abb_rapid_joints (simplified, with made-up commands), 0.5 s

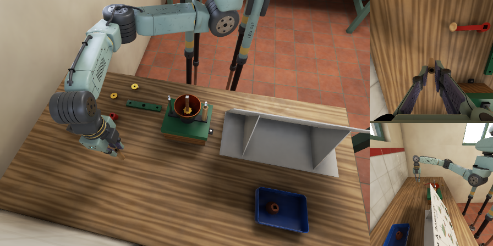R joints 66 98 -82 77 97 -99 -76, 759 -265 129, 1 0 -100, -100 1 -1, 16. Torso joints 614. Base. Camera 932 11 725, -45 -11 -89, -19 98 -2
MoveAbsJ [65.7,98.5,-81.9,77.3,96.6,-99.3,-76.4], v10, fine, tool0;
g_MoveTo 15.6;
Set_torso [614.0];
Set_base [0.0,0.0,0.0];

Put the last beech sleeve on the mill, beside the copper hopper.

MoveAbsJ [73.0,107.0,-76.7,91.6,108.2,-102.3,-66.6], v300, fine, tool0;
g_MoveTo 10.7;
Set_base [-0.1,0.0,0.0];
